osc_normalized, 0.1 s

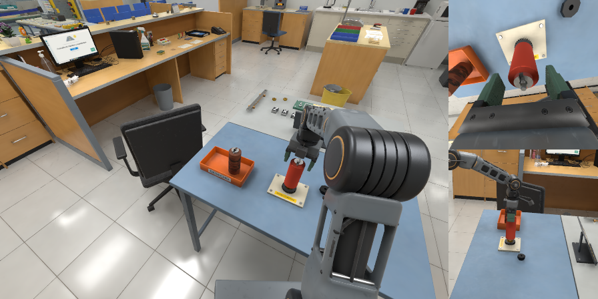R 528 -97 180, 0 0 -100, -53 -85 -1, 76. Base. Camera 23 168 694, 74 1 -67, 2 -100 0

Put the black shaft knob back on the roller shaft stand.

[-0.007, -0.031, 0.081, 0.000, 0.000, -0.072, -0.61, 0.000, 0.000, 0.000]
